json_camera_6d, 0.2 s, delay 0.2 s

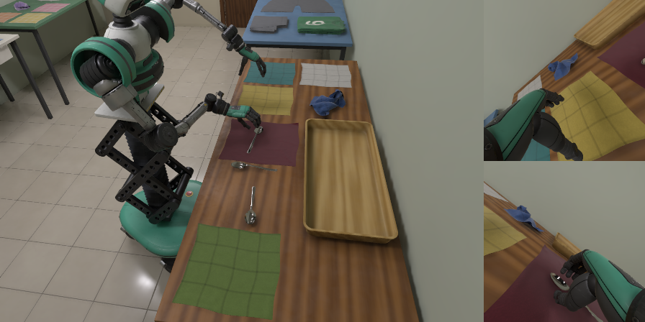R 51 -167 1492, 54 68 50, 83 -32 -45, 35, tips 15 22 124, 21 72 125, 4 72 125, -13 72 122, -28 75 109. L 49 -439 1642, 3 75 66, -99 -8 14, 96, tips 15 12 123, 21 -106 124, 4 -106 125, -13 -107 122, -28 -104 102. Base. Camera 1680, -3 -75 -66
{"right": {"position": [0.051, -0.167, 1.492], "rotation": [0.150, -0.656, 0.739, 0.831, -0.321, -0.454], "gripper": 0.035, "thumb": [0.015, 0.022, 0.124], "index": [0.021, 0.072, 0.125], "middle": [0.004, 0.072, 0.125], "ring": [-0.013, 0.072, 0.122], "little": [-0.028, 0.075, 0.109]}, "left": {"position": [0.049, -0.439, 1.642], "rotation": [-0.162, 0.658, -0.735, -0.986, -0.081, 0.144], "gripper": 0.096, "thumb": [0.015, 0.012, 0.123], "index": [0.021, -0.106, 0.124], "middle": [0.004, -0.106, 0.125], "ring": [-0.013, -0.107, 0.122], "little": [-0.028, -0.104, 0.102]}, "base": [0.000, 0.000, 0.000]}

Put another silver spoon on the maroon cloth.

{"right": {"position": [0.050, -0.174, 1.483], "rotation": [0.149, -0.653, 0.742, 0.862, -0.281, -0.421], "gripper": 0.046, "thumb": [0.015, 0.015, 0.124], "index": [0.021, 0.078, 0.125], "middle": [0.004, 0.079, 0.125], "ring": [-0.013, 0.080, 0.122], "little": [-0.028, 0.082, 0.109]}, "left": {"position": [0.049, -0.439, 1.642], "rotation": [-0.162, 0.658, -0.735, -0.986, -0.081, 0.144], "gripper": 0.096, "thumb": [0.015, 0.012, 0.123], "index": [0.021, -0.106, 0.124], "middle": [0.004, -0.106, 0.125], "ring": [-0.013, -0.107, 0.122], "little": [-0.028, -0.104, 0.102]}, "base": [0.000, 0.000, 0.000]}
